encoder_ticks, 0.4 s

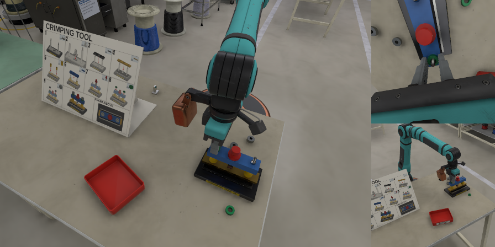R joints -11 9 88 0 83 99, 740 139 112, 0 1 -100, 100 4 0, 23. Base. Camera 1091 219 564, -61 -31 -73, -48 88 3
1918,2153,3044,2052,2992,3174,23,0,0,2048

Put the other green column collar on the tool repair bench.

1918,2153,3019,2052,3018,3173,0,0,0,2048
